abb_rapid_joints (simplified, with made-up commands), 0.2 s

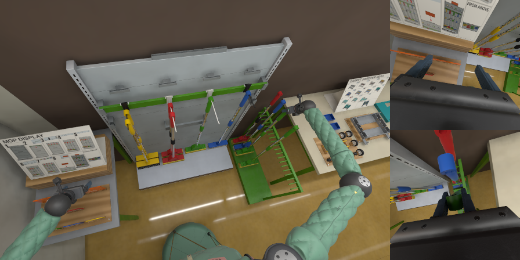R joints 61 75 -72 68 90 -52 -7, 799 -866 203, 42 -2 -91, -4 -100 0, 30. L joints 76 90 -89 128 60 -55 44, 622 502 292, 51 -2 -86, -5 -100 0, 102. Torso joints 858. Base. Camera 339 67 1355, 37 -20 -91, -28 -95 9
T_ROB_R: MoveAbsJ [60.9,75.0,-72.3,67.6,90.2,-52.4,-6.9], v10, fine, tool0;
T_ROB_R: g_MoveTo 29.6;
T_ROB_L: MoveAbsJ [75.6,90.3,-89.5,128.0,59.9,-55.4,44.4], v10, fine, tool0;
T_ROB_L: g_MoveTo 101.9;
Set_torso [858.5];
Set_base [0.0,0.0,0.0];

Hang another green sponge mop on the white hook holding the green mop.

T_ROB_R: MoveAbsJ [61.3,75.2,-72.1,67.9,90.1,-53.1,-6.8], v30, fine, tool0;
T_ROB_R: g_MoveTo 25.6;
T_ROB_L: MoveAbsJ [75.6,90.3,-89.5,128.0,59.9,-55.3,44.4], v10, fine, tool0;
T_ROB_L: g_MoveTo 102.4;
